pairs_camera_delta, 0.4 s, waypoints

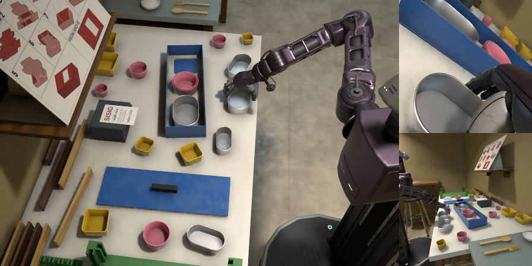R 142 -130 1556, -7 61 79, -98 -17 5, 81, tips 13 -11 102, 17 88 105, 3 90 105, -11 90 101, -23 88 86. Base. Camera 1196, 0 -61 -79

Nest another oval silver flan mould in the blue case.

position x=+0 y=+1 z=+1 grip=-16 thumb thumb_x=+0 thumb_y=+9 thumb_z=+2 index index_x=+0 index_y=-10 index_z=+1 middle middle_x=+0 middle_y=-10 middle_z=+0 ring ring_x=+1 ring_y=-8 ring_z=+1 little little_x=+0 little_y=-10 little_z=+5 | base forward=+0 left=+0 turn_left=+0.0
